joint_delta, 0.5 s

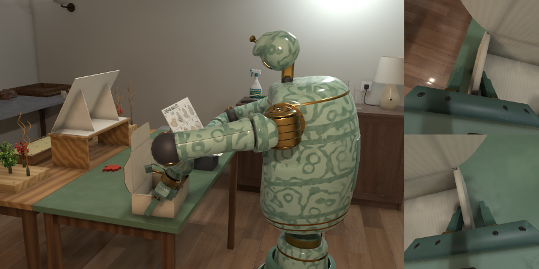R joints 77 31 -94 101 60 -88 102, 551 -120 26, 52 -3 -85, 7 -100 7, 36. L joints 92 25 -115 105 67 -88 129, 527 121 26, 51 13 -85, 13 -99 -7, 36. Torso joints 268. Base. Camera 2 1325 646, 26 -93 -25, -96 -27 2

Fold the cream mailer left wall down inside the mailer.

R508524498535474545495520 L515517493537460523520520 T498 B500500500
